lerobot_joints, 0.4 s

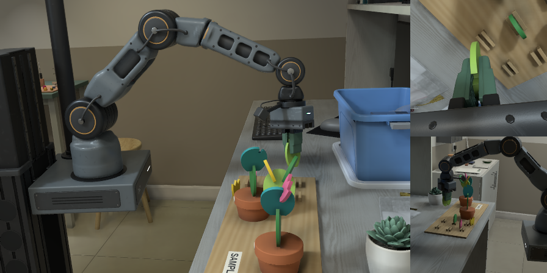R joints 11 38 78 -10 62 -53, 592 -130 150, 1 -17 -99, -73 67 -12, 6. Torso joints 527. Base. Camera 424 -1204 498, -4 96 -28, 100 3 -5
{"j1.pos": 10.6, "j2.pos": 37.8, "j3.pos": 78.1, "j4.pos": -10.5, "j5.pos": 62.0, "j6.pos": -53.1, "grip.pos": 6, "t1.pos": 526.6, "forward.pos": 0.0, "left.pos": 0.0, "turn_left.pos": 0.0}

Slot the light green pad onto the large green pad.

{"j1.pos": 8.9, "j2.pos": 26.4, "j3.pos": 90.2, "j4.pos": -20.8, "j5.pos": 60.8, "j6.pos": -25.4, "grip.pos": 0, "t1.pos": 526.6, "forward.pos": 0.0, "left.pos": 0.0, "turn_left.pos": 0.0}
